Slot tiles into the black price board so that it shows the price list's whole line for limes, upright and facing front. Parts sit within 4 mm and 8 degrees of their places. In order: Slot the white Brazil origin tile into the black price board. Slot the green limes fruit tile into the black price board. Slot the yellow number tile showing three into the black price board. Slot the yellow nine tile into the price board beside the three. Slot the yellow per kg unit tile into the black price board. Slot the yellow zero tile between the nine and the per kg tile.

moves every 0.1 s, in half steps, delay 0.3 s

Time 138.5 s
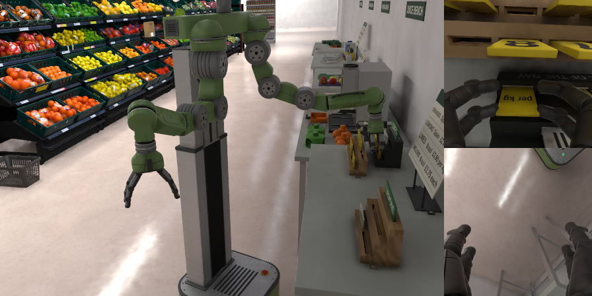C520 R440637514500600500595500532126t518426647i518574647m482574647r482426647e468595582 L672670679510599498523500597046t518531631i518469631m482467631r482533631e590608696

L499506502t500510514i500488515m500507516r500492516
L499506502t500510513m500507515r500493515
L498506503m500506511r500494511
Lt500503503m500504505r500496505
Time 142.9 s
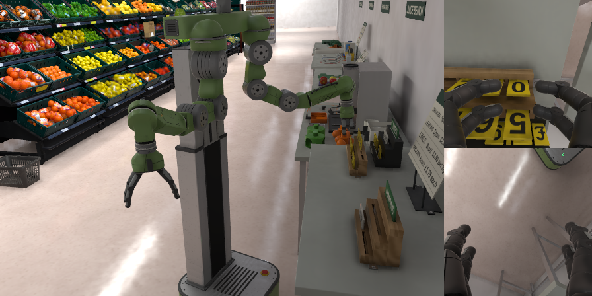C520 R440637514500600500595500532126t518426647i518574647m482574647r482426647e468595582 L651664724509600498524500597040t518528631i518472631m482472631r482528631e571614712

hold
hold
hold
hold
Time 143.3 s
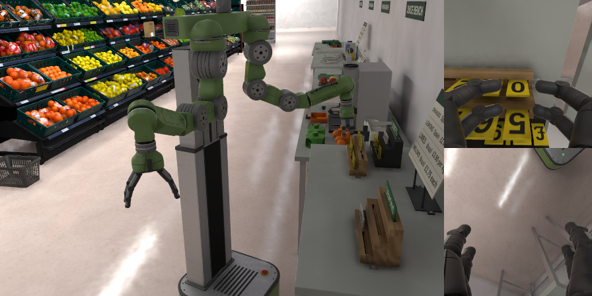C520 R440637514500600500595500532126t518426647i518574647m482574647r482426647e468595582 L651664724509600498524500597040t518528631i518472631m482472631r482528631e571614712

L499510502
L500522503
L500526503
L498522503
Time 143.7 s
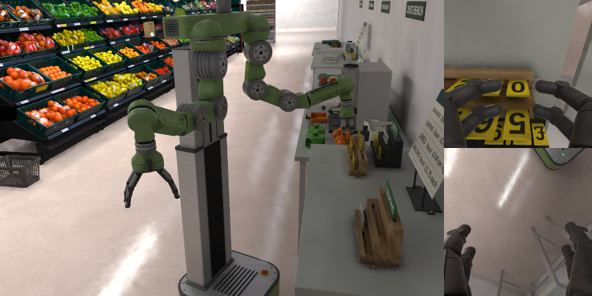C520 R440637514500600500595500532126t518426647i518574647m482574647r482426647e468595582 L651664724509600498524500597040t518528631i518472631m482472631r482528631e571614712

L499516502
L499512502
hold
hold
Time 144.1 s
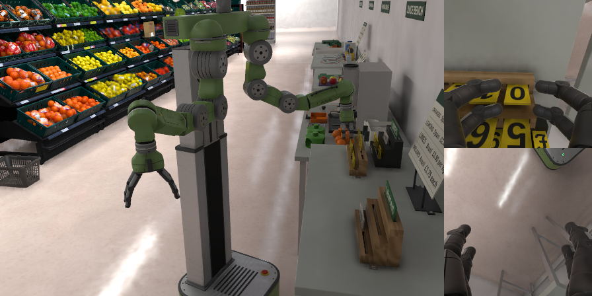C520 R441637514500600500595500532126t518426647i518574647m482574647r482426647e468595582 L652670724509600498524500597040t518528631i518472631m482472631r482528631e571616712

Lm500499500
hold
Lt500497500i500503500m500503500r500497500
L499502502t500499500i500502500m500502500r500498500
Lt500497499i500505498m500505499r500495498
L499502502t500495498i500508497m500508497r500492497
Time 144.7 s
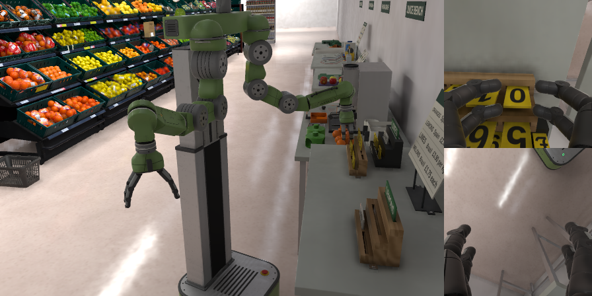C520 R440637514500600500595500532126t518426647i518574647m482574647r482426647e468595582 L652671724509600498524500597040t518528631i518472631m482472630r482528631e571617712

Lt500494498i500508497m500508497r500492497
Lt500498500i500502500m500504499r500496499
Li500500501r500495499
Lt500501500i500500501m500505498r500494498
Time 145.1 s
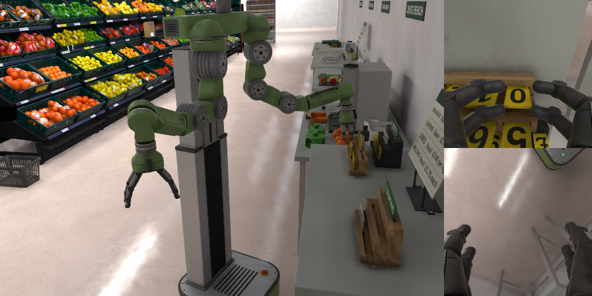C520 R440637514500600500595500532126t518426647i518574647m482574647r482426647e468595582 L652671724509600498524500597029t518524629i518478629m482475629r482525629e571617712

L499500502t500499499i500502499m500506498r500493498
L499496502
L499492502t500501502i500497502m500502501r500498501
L499484502r500498501
L499476502m500502501r500498501
L499464502
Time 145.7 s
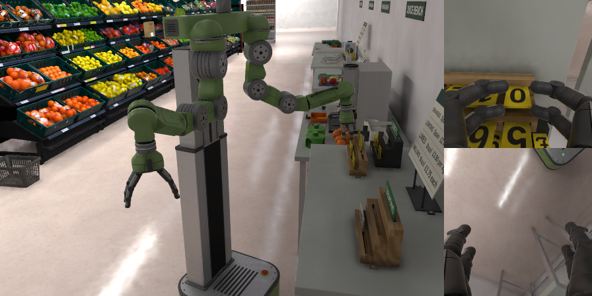C520 R440637514500600500595500532126t518426647i518574647m482574647r482426647e468595582 L652671724509600498524500597024t518522629i518481628m482475630r482525630e571617712

L498460503i500499500m500503500
L498472503r500497500
L499490502r500497499
Lm500503499
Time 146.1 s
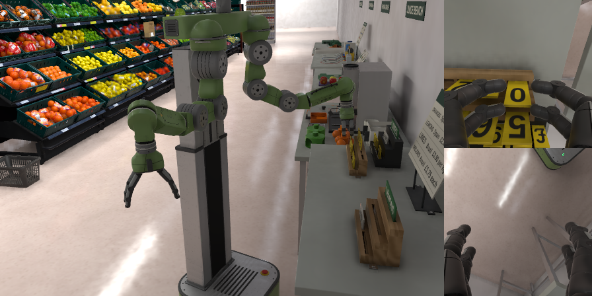C520 R440637514500600500595500532126t518426647i518574647m482574647r482426647e468595582 L652666724509600498524500597030t518523631i518478631m482475631r482524631e571615712

hold
L499498502r500497498
L486490502m500504498r500496498
L470478500
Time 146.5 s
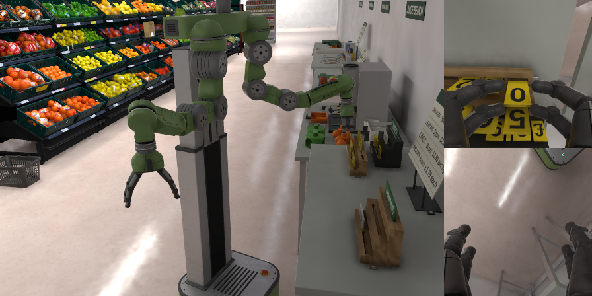C520 R440637514500600500595500532126t518426647i518574647m482574647r482426647e468595582 L652662724509600498524500597030t518523631i518477631m482476632r482524632e572613712

L450458496r500496498
Re500498500 L436438494502500501500m500504497e456496491
L449422481r500496497
L479414466m500505497r500495497
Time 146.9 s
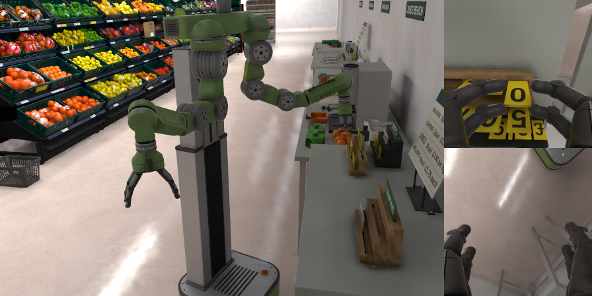C520 R441637514500600500595500532126t518426647i518574647m482574647r482426647e468595582 L647659724509600498524500597030t518523631i518477631m482476632r482524631e569613712

L523424454499500502500
L560444448
L584466446500500500500
L593482448m500506498r500494498
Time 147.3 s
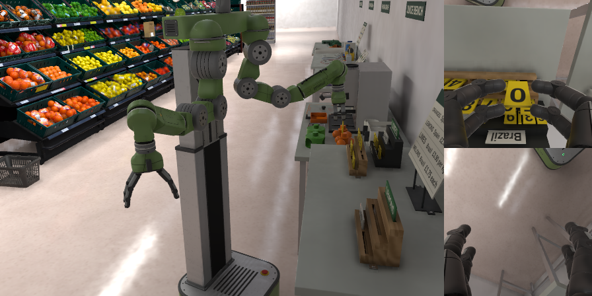C520 R440637514500600500595500532126t518426647i518574647m482574647r482426647e468595582 L639642719509600499523499597030t518523631i518477631m482476631r482525631e562609710

L595498449
L594510451
L581528451
L567544453r500493498
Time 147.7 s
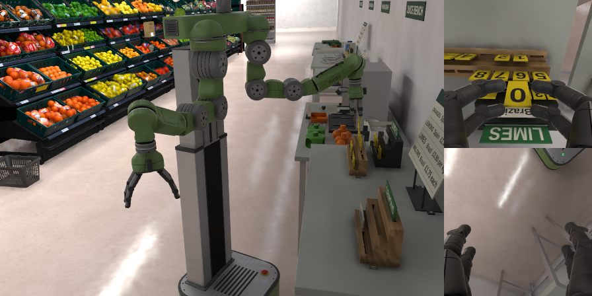C520 R440637514500600500595500532126t518426647i518574647m482574647r482426647e468595582 L655636708509600499523499597030t518523631i518477631m482476631r482525631e577600707

L540550468m500507498
L515548484
L499532494r500493497
L497512500
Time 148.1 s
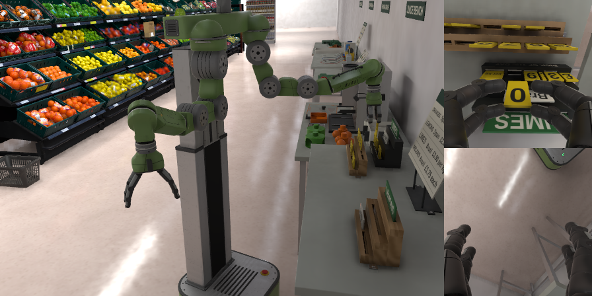C520 R440637514500600500595500532126t518426647i518574647m482574647r482426647e468595582 L674643695508600499523499597030t518523631i518477631m482475631r482524631e593597702

Lm500508497
L499500502498500499500r500492497
L499500502
hold
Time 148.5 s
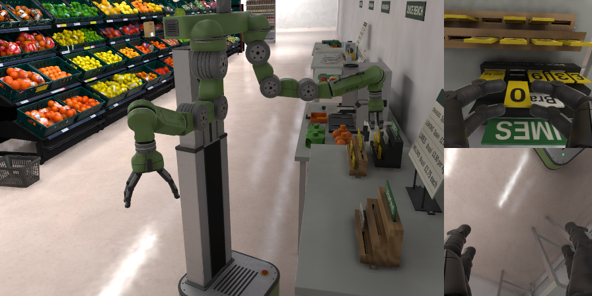C520 R440637514500600500595500532126t518426647i518574647m482574647r482426647e468595582 L675648694509600499523499597030t518523631i518477631m482475631r482524631e593600701

Lm500509496
L499506502
L502528501498500499500
L502546501r500491496
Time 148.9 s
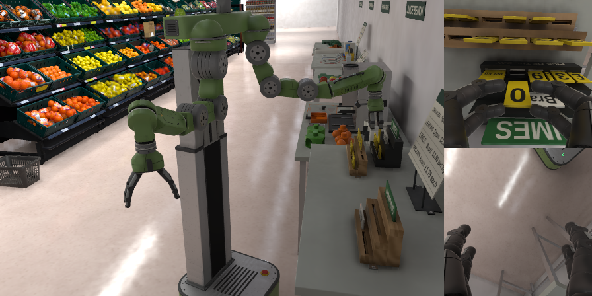C520 R440637514500600500595500532126t518426647i518574647m482574647r482426647e468595582 L675649694509600498523500597030t518523631i518477631m482475631r482524631e593600701

L500548503
L500542503m500510496
L500532503
L499524502r500490496
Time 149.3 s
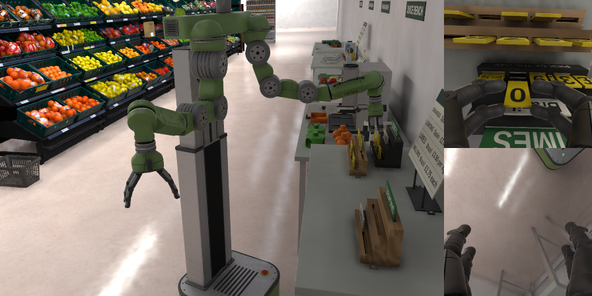C520 R440637514500600500595500532126t518426647i518574647m482574647r482426647e468595582 L675655694510600498523500597030t518523631i518477631m482476631r482524631e593602701

L499516502
L497514500
L497516500
L499516502m500511495r500490495
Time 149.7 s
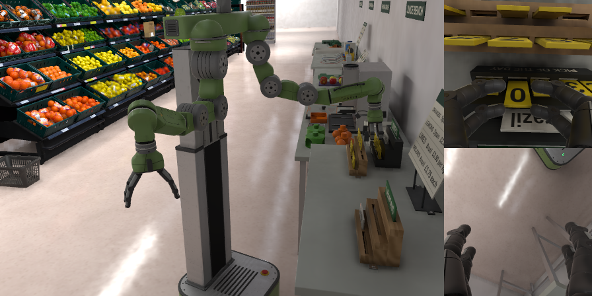C520 R440637514500600500595500532126t518426647i518574647m482574647r482426647e468595582 L676662694510600498523500597030t518523631i518477631m482476631r482524631e593605702

hold
Lr500489495
hold
hold
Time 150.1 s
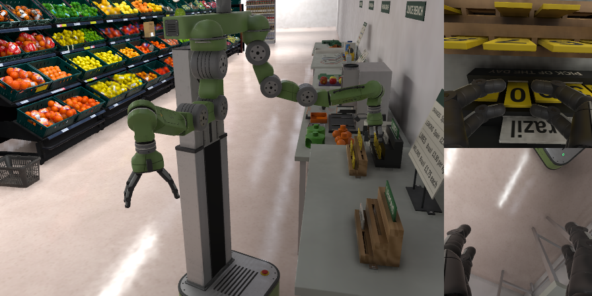C520 R440637514500600500595500532126t518426647i518574647m482574647r482426647e468595582 L675666694510599498523500597030t518523631i518477631m482476631r482524631e592606701

L499502502t500504499i500496500m500507495r500493495
L499506502t500509501i500490502m500501498r500499498
L499506502t500509501m500499498r500501498
Li500493501m500498499r500502499
L499502502m500496500r500504500
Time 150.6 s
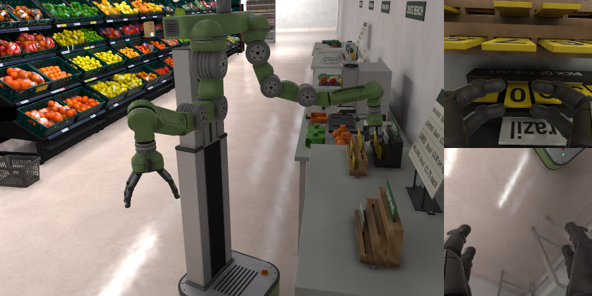C520 R440637514500600500595500532126t518426647i518574647m482574647r482426647e468595582 L675666694510599498523500597034t518525631i518475631m482475630r482525630e593606702

Lm500494502r500506502
Lm500494503r500506503
Lm500495502r500505502
hold
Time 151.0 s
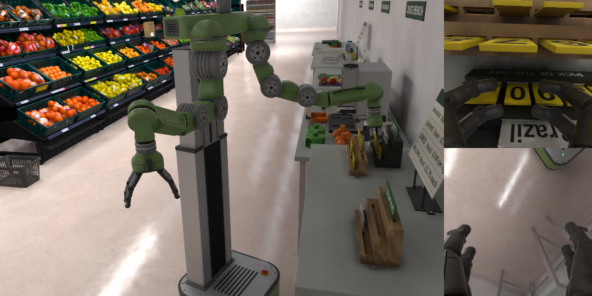C520 R440637514500600500595500532126t518426647i518574647m482574647r482426647e468595582 L676667694510599498523500597050t518533632i518467632m482473629r482527629e592607702

hold
L499482502
L498464503
L489454504
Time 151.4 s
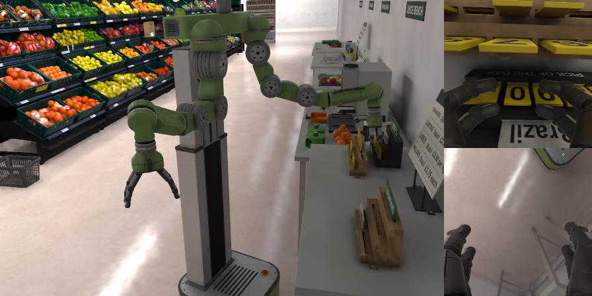C520 R440637514500600500595500532126t518426647i518574647m482574647r482426647e468595582 L675667694510599498523500597050t518533632i518467632m482468632r482532632e592607702

L478450506
L471436508
L464426510
L463424509
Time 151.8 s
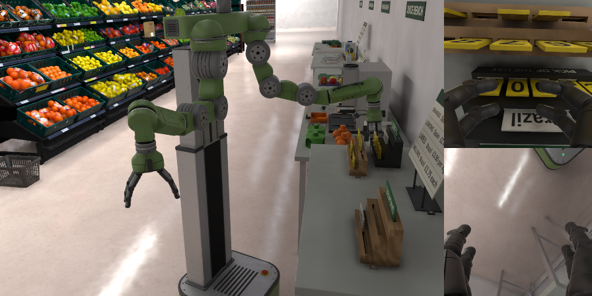C520 R440637514500600500595500532126t518426647i518574647m482574647r482426647e468595582 L674660694510599498523500597050t518533632i518467632m482467632r482533632e592605702

L464432510
L473448509499500502500
L479464507
L488482506
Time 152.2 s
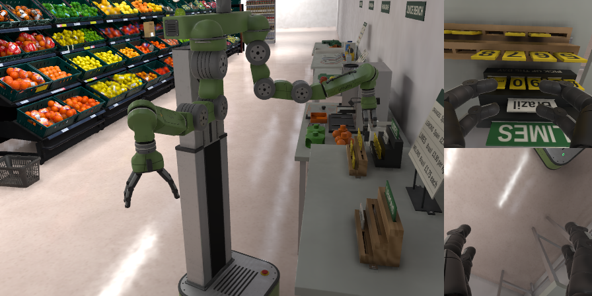C520 R440637514500600500595500532126t518426647i518574647m482574647r482426647e468595582 L668646695511599498523500597050t518533632i518467632m482467632r482533632e586602702

hold
hold
hold
hold
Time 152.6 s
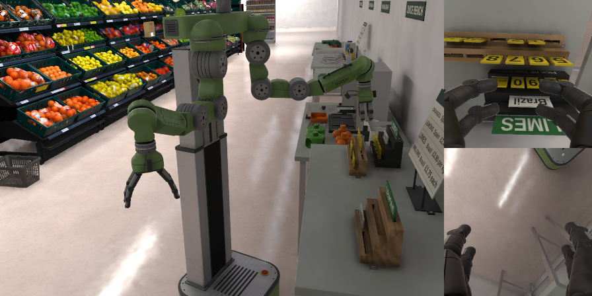C520 R440637514500600500595500532126t518426647i518574647m482574647r482426647e468595582 L663638697510599497523500597050t518533632i518467632m482467632r482533632e583599703

L499498502
hold
hold
hold
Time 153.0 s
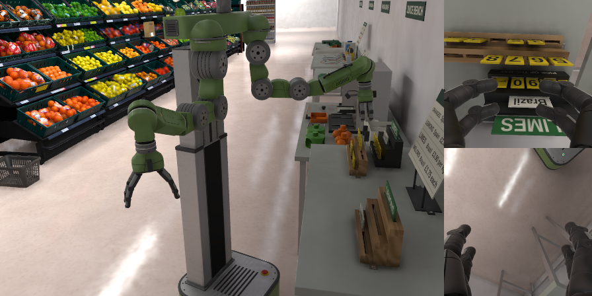C520 R440637514500600500595500532126t518426647i518574647m482574647r482426647e468595582 L663638697510599497523500597050t518533632i518467632m482467632r482533632e584599703

hold
hold
hold
hold
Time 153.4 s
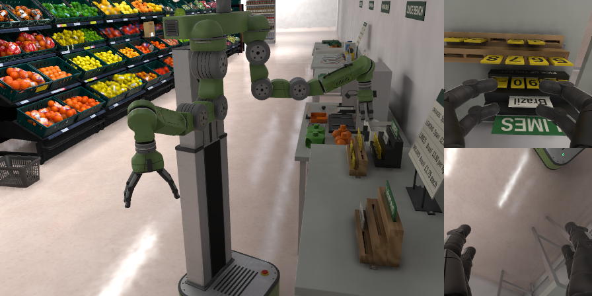C520 R440637514500600500595500532126t518426647i518574647m482574647r482426647e468595582 L663638697510599497523500597050t518533632i518467632m482467632r482533632e584599703

done
